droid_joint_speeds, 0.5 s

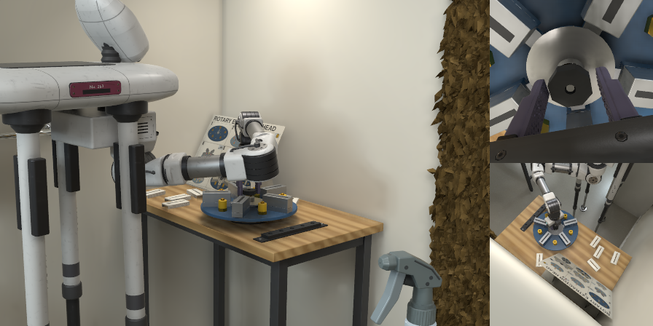R joints 67 96 -77 120 -78 98 -15, 647 -46 93, 0 0 -100, -93 36 0, 52. Torso joints 591. Base. Camera -824 -1472 595, 70 69 -20, 70 -71 1

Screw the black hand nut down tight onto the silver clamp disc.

[0.01, 0.04, -0.02, 0.00, 0.02, -0.05, -2.22, 0.53, 0.003, 0.000, 0.000, 0.000]
